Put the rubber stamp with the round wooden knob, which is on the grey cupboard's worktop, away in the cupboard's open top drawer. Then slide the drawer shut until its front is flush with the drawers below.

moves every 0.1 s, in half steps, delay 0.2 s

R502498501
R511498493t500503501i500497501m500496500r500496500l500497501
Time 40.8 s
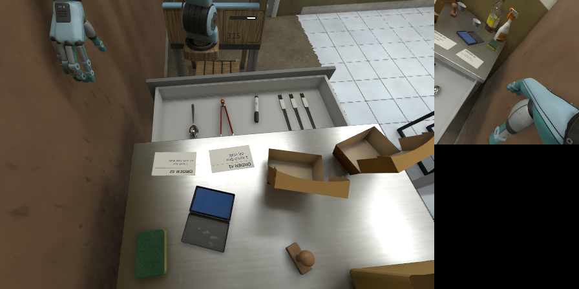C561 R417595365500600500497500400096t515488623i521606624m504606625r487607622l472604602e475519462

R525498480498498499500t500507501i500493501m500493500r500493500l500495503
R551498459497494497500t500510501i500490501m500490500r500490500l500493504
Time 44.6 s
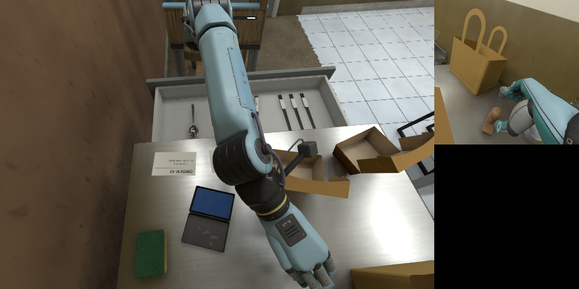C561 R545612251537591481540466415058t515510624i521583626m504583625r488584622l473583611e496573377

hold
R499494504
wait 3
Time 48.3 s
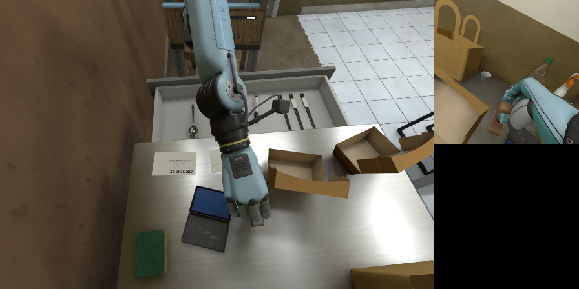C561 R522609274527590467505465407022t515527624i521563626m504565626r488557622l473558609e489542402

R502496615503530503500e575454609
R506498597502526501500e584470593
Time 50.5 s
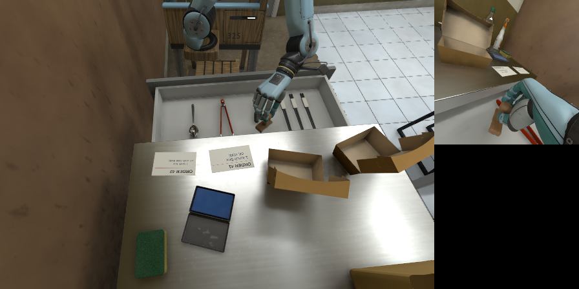C561 R544644353489591460426466442022t515527624i521563626m504565626r488557622l473558609e537535451

R502562501
R500538500500500500500
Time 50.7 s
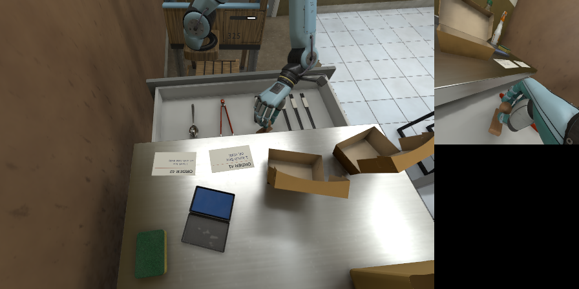C561 R545653353488591460424466445022t515527624i521563626m504565626r488557622l473558609e546542449

hold
R499506502
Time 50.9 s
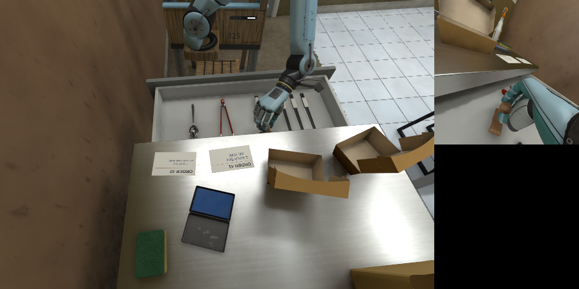C561 R546658353488591460423466446022t515527624i521563626m504565626r488557622l473558609e550546447

hold
hold
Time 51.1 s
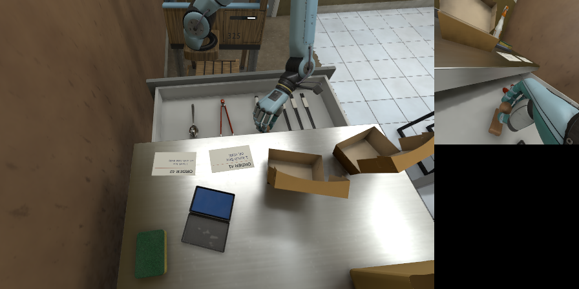C561 R546659353488591460423466446022t515527624i521563626m504565626r488557622l473558609e552548447

R499500502t501519494i500487496m500492497
R499502502t500506499i500496499m500498499
Rt500499500i500501500m500501500
Rr500501500l500501500
Rt500499500i499501500m500501500r500502500l500502500
Rt500499500m500501500
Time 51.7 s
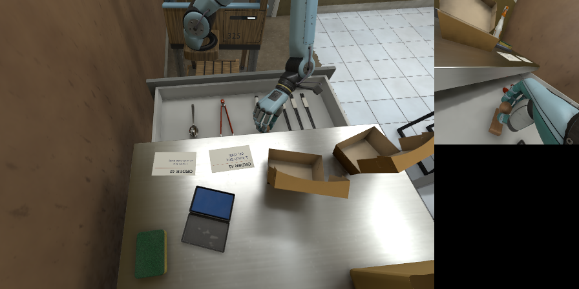C561 R546660353488591460423466446025t515525624i521564626m504566626r488557622l473558609e552548447

Rt500497500i500503500m500503500r500504500l500504500
Rt500494500i500509499m500507500r500509500l500508500
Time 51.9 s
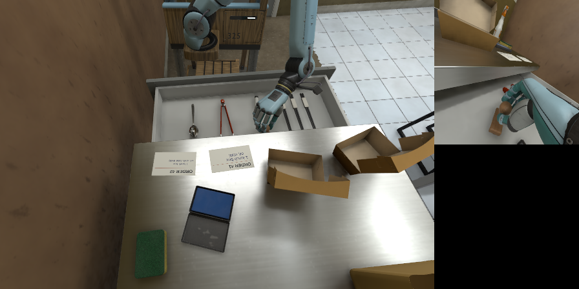C561 R546660353488591460423466446026t515525624i521565626m504567626r488558622l473559609e552548447

Rt500492500i500512499m500509500r500511500l500513500
Rt500493500i500510499m500508499r500516500l500513501
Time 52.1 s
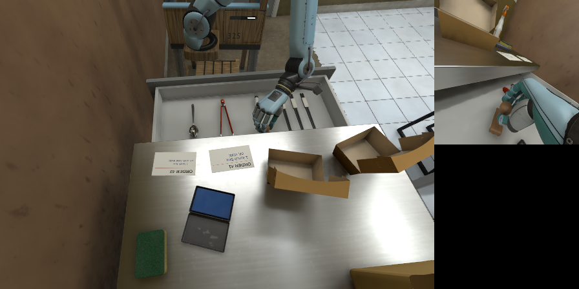C561 R546660353488591460423466446029t515523624i521566626m504568626r488560622l473561609e552548447

Rt500496500r500511500l500513500
Rt500499500m500502500r500508500e495498493
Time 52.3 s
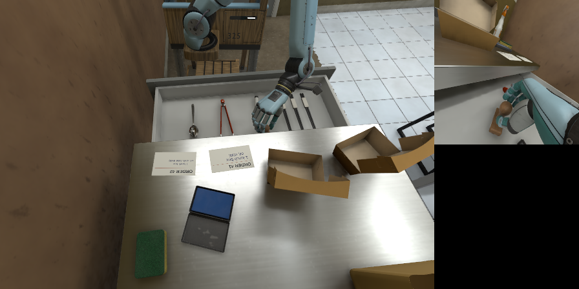C561 R546660353488591460423466445041t515518624i520575625m504574626r488568622l473570609e552548447

Re483490480
Ri500499500e470484464
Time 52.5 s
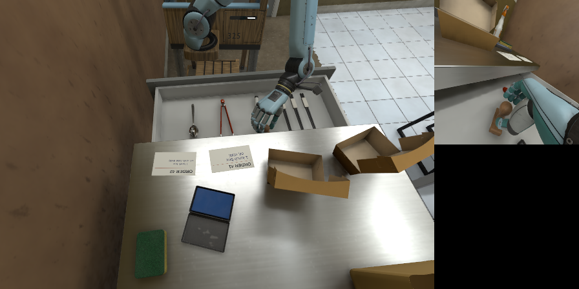C561 R546660353488591460423466445046t515516624i521578625m504577625r488576622l473577610e552548447

Re462482455
Re458482451
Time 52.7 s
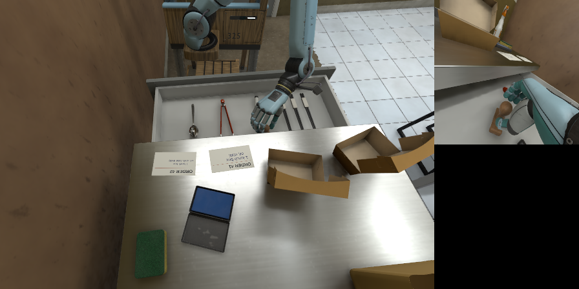C561 R546660353488591460423466446047t515516624i521578625m504578625r488578622l473580609e552548446

Re458484451
Re458486451
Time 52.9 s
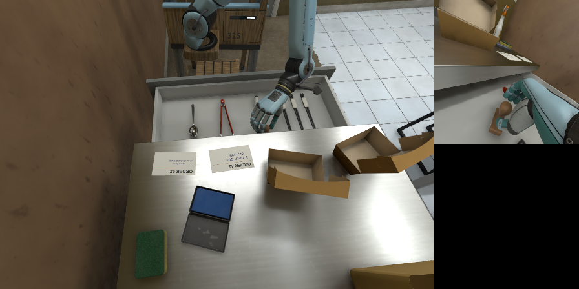C561 R546660353488591460423466446046t515516624i521577625m504578626r488578622l473580609e549547442

R500490503e459484462
R502470510e459476483
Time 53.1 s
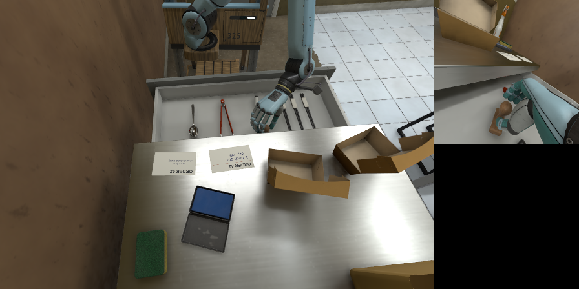C561 R546660353488591460423466446046t515516624i521577625m504578626r488578622l473580609e545545439

R502448525502500501500
R499428547503500503500
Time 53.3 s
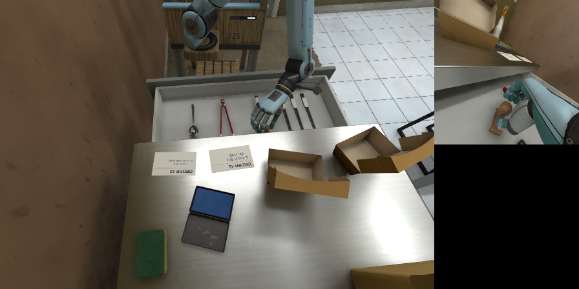C561 R546659353488591460423466446046t515516624i521577625m504578626r488578622l473580609e542544435

R493418573506502505500
R486416596511502509500
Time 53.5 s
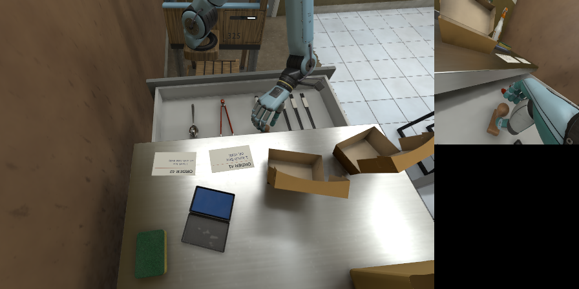C561 R546655355488591460423466446046t515516624i521577625m504578626r488578622l473580609e539542435

R480426612514504512500
R478440621517504514500
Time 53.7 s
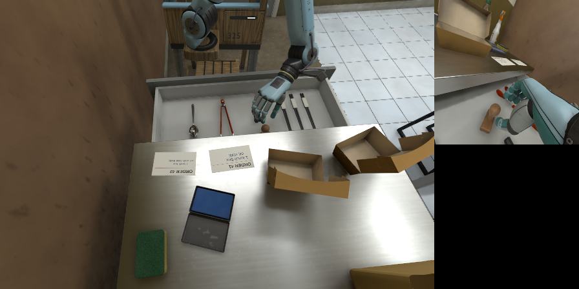C561 R546649361486591462424466445046t515516624i521577625m504578626r488578622l473580609e534537439

R477458628521506518500
R476474632526506522500
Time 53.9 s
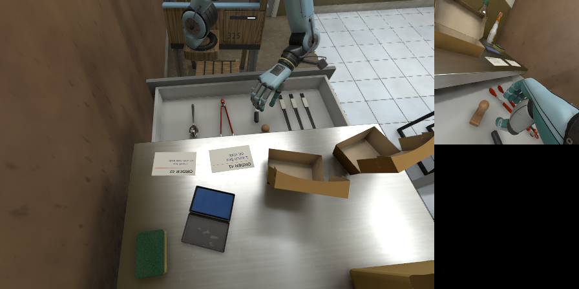C561 R544643370483592465424465445046t515516624i521577625m504578626r488578622l473580609e529532444

R475488637529506525500
R475494640529506525500
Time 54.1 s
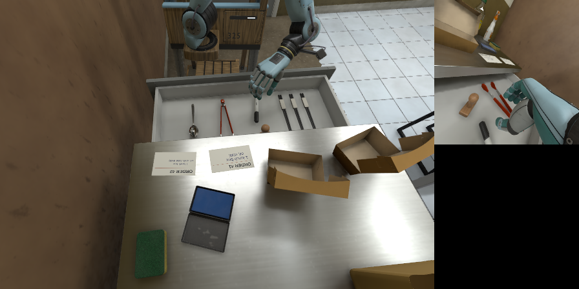C561 R542640380479593470425465444046t515516624i521577625m504578626r488578622l473580609e524529448

R474498644529508525500
R474500644529508525500
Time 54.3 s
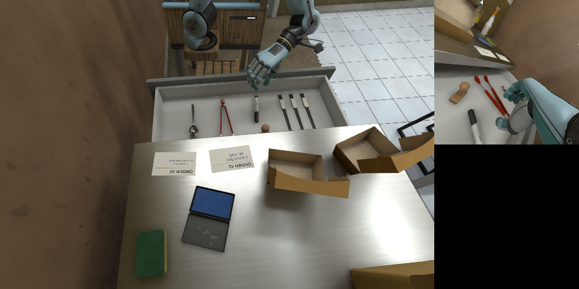C561 R540639391472593478427464442046t515516624i521577625m504578626r488578622l473580609e522528451

R473500643529508525500
R474502641529508525500
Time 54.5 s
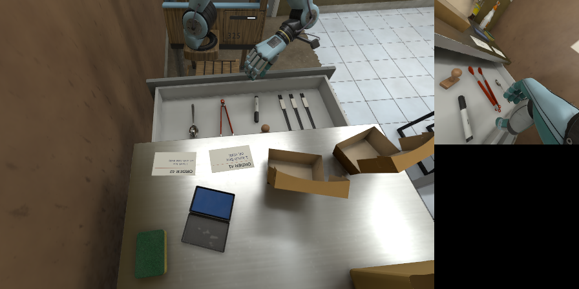C561 R538639402466593485428464441046t515516624i521577625m504578626r488578622l473580609e520527454

R474502641529508525500
R474502644529508525500
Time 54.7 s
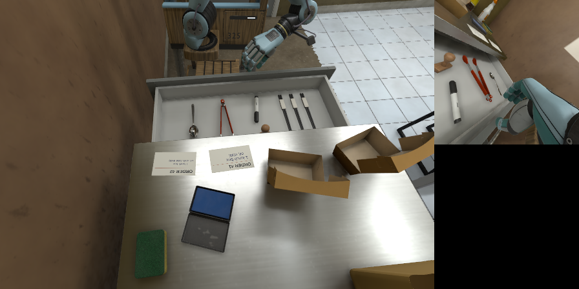C561 R536639414459591493429464439046t515516624i521577625m504578626r488578622l473580609e520526456

R475508640529508525500
R476520632529508525500e537516503
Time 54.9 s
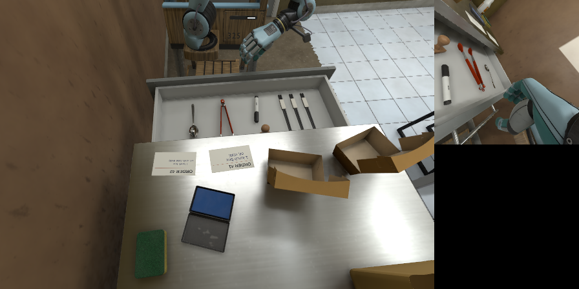C561 R533639425454589501430464438046t515516624i521577625m504578626r488578622l473580609e520526458

R480544609527506523500e562530482
R486578572523506520500e591550467
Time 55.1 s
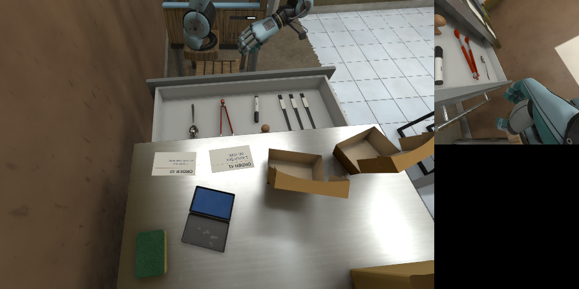C561 R531639437448585508431464437046t515516624i521577625m504578626r488578622l473580609e521526460

R493606539518504516500
R498626514514504512500
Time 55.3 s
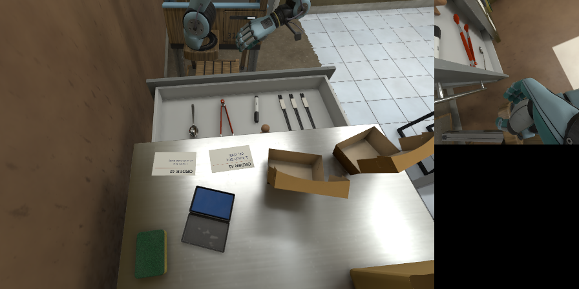C561 R530642446443581515433464435046t515516624i521577625m504578626r488578622l473580609e525528460

R500630503511504509500
R500630497510504506500
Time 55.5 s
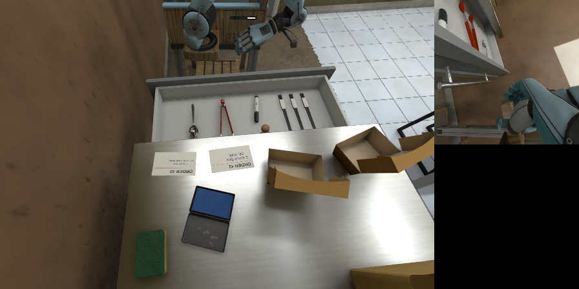C561 R529651448440577519434465434046t515516624i521577625m504578626r488578622l473580609e533533457

R500618497510502506500
R497596497509502505500
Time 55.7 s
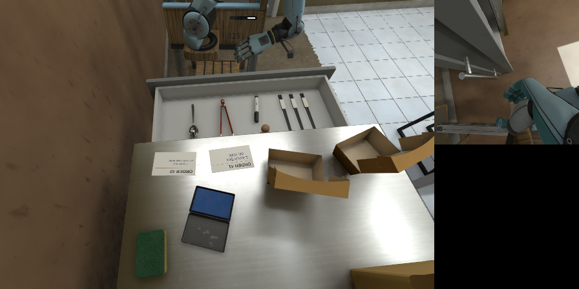C561 R529662449438575522434465434046t515516624i521577625m504578626r488578622l473580609e544540454

R498568499
R498538499
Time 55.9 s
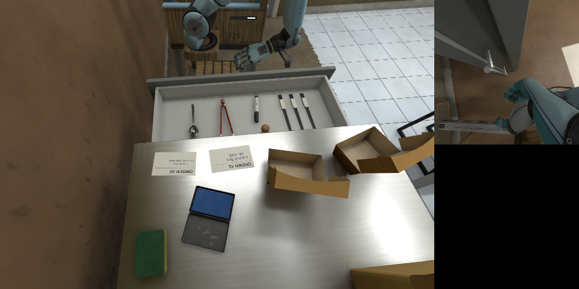C561 R529671448436573525434465433046t515516624i521577625m504578626r488578622l473580609e553548451

R500518500500500500500
hold
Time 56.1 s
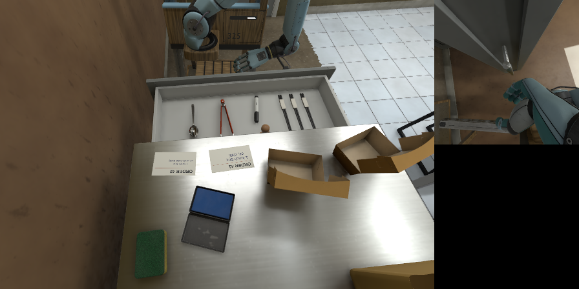C561 R529677448436572526434466433046t515516624i521577625m504578626r488578622l473580609e558554449

R499500502
hold
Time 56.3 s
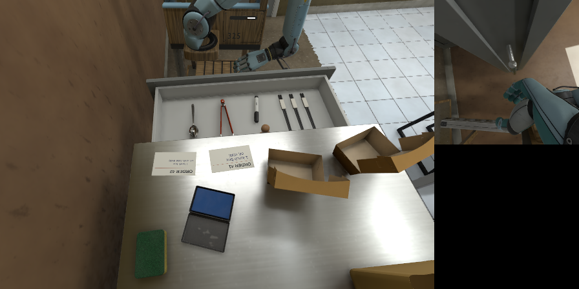C561 R529678448436572526434466433046t515516624i521577625m504578626r488578622l473580609e560556449

R498498499
R500498487500494500500
R503498471500488500500
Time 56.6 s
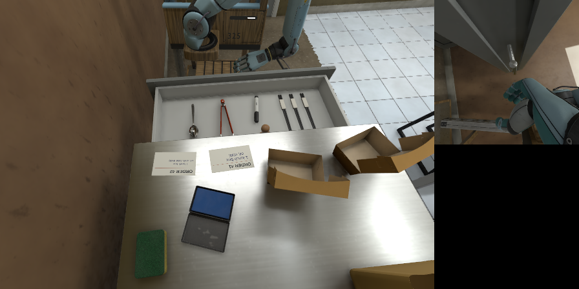C561 R529678448436572526434466433046t515516624i521577625m504578626r488578622l473580609e560556449

R505498454500484500500
R505498441500484500500
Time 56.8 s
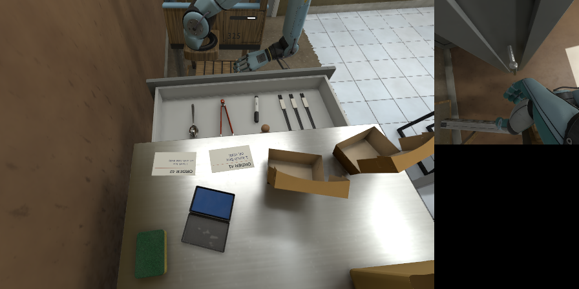C561 R529678447435572525435466432046t515516624i521577625m504578626r488578622l473580609e560556449

R508498420500488500500e492500469
R509498400i501501500e489502454
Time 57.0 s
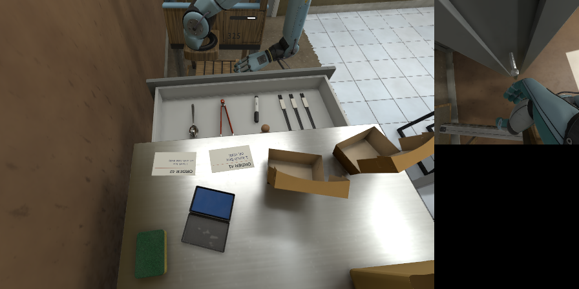C561 R530678443434572523438466429046t515516624i521577625m504578626r488578622l473580609e560556449

R515498378i502503500e485504440
R514498370i502504501e485506437
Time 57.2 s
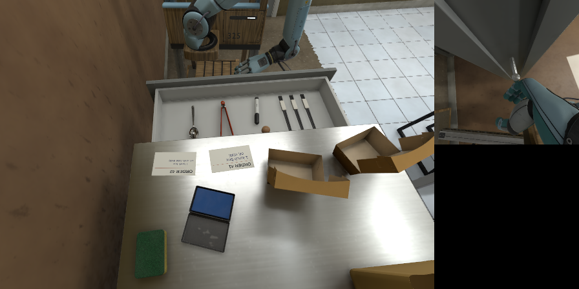C561 R530678438434572520441466427045t515516624i520575625m504578626r488578622l473580609e560556447

R514498367e487510439
R515498365e485512440
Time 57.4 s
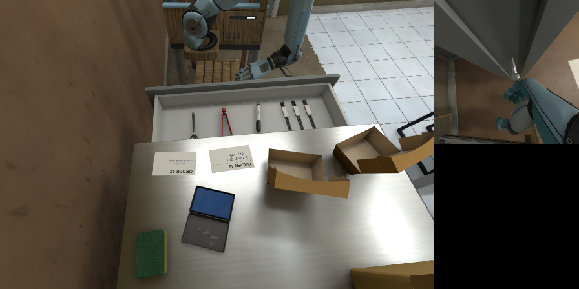C561 R531678428434572520441466427045t515516624i520576625m504578626r488578622l473580609e559556443

R515498365i502502500e487516441
R515498365e487518441
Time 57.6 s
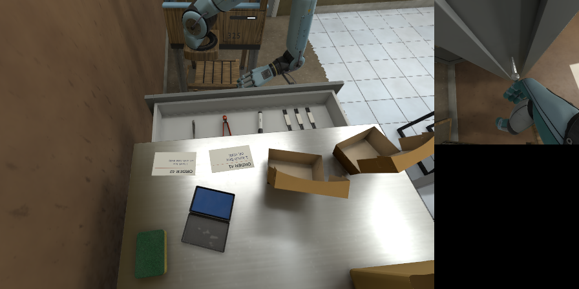C561 R532678418433572520441466427046t515516624i520577626m504578626r488578622l473580609e557556438

R514498364e490520444
R514498364i501502499e490524441
